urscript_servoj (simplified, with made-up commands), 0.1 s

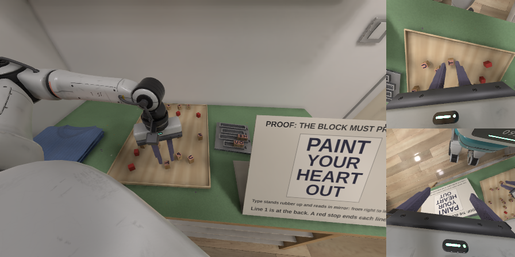R joints 155 31 -114 94 -36 101 -123, 343 -146 378, 0 0 -100, 0 100 0, 128. L joints 109 75 -111 135 -88 85 -70, 318 286 57, 1 0 -100, -77 64 -1, 31. Torso joints 289. Base. Head 34 43. Camera 139 46 464, 61 41 -68, 56 -83 0
right: servoj([2.7077, 0.5338, -1.9882, 1.6393, -0.6226, 1.7693, -2.1511])
right: rq_move(0)
left: servoj([1.9091, 1.3007, -1.9291, 2.3625, -1.5399, 1.4773, -1.2153])
left: rq_move(194)
set_torso([0.289])
set_base([0.000, 0.000, 0.0000])
set_head([0.5907, 0.7426])

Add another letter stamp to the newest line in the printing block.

left: servoj([1.8790, 1.3036, -1.9443, 2.3656, -1.5768, 1.4525, -1.2313])
set_base([0.000, 0.000, -0.0003])
set_head([0.5879, 0.7420])
